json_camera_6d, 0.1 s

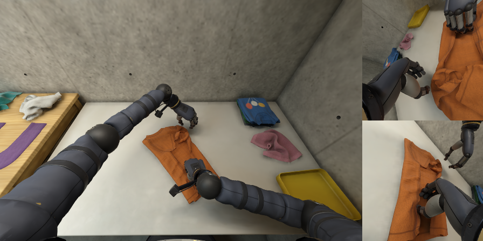R 39 243 626, 0 65 76, -26 -74 62, 26, tips 15 26 124, 21 67 126, 4 67 125, -12 68 122, -27 70 109. L 28 24 743, 7 56 82, -93 -26 26, 34, tips 15 -22 124, 21 -71 125, 4 -71 125, -13 -72 122, -28 -74 109. Base. Head 0 49. Camera 648, 0 -66 -75
{"right": {"position": [0.039, 0.243, 0.626], "rotation": [-0.966, 0.196, -0.171, -0.260, -0.738, 0.623], "gripper": 0.026, "thumb": [0.015, 0.026, 0.124], "index": [0.021, 0.067, 0.126], "middle": [0.004, 0.067, 0.125], "ring": [-0.012, 0.068, 0.122], "little": [-0.027, 0.070, 0.109]}, "left": {"position": [0.028, 0.024, 0.743], "rotation": [-0.360, 0.783, -0.507, -0.930, -0.262, 0.256], "gripper": 0.034, "thumb": [0.015, -0.022, 0.124], "index": [0.021, -0.071, 0.125], "middle": [0.004, -0.071, 0.125], "ring": [-0.013, -0.072, 0.122], "little": [-0.028, -0.074, 0.109]}, "base": [0.000, 0.000, 0.000], "head": [-0.001, 0.850]}

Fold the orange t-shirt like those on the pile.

{"right": {"position": [0.039, 0.243, 0.626], "rotation": [-0.966, 0.196, -0.171, -0.260, -0.738, 0.623], "gripper": 0.027, "thumb": [0.016, 0.026, 0.125], "index": [0.021, 0.067, 0.126], "middle": [0.004, 0.067, 0.125], "ring": [-0.012, 0.068, 0.122], "little": [-0.028, 0.071, 0.109]}, "left": {"position": [0.019, 0.030, 0.740], "rotation": [-0.328, 0.792, -0.515, -0.943, -0.238, 0.235], "gripper": 0.039, "thumb": [0.015, -0.018, 0.124], "index": [0.021, -0.075, 0.125], "middle": [0.004, -0.075, 0.125], "ring": [-0.013, -0.076, 0.122], "little": [-0.028, -0.078, 0.109]}, "base": [0.000, 0.000, 0.000], "head": [0.000, 0.850]}
